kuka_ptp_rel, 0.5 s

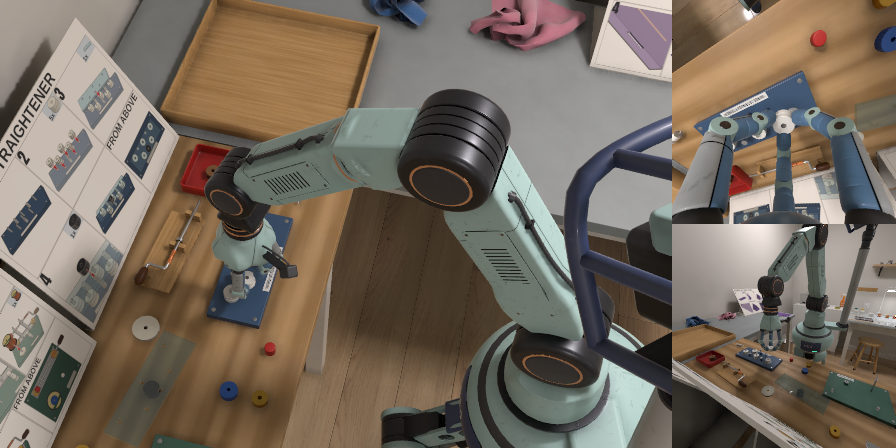R joints 23 17 109 6 44 -46, 403 -173 80, 1 0 -100, 94 33 1, 20, tips 0 -19 146, 16 9 146, -15 8 147. Torso joints 209. Base. Camera 327 500 1242, -5 -55 -83, -100 2 4

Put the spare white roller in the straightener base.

PTP_REL {A1 2.63, A2 2.21, A3 0.22, A4 0.63, A5 -2.26, A6 -3.55}
GRIP(5.4)
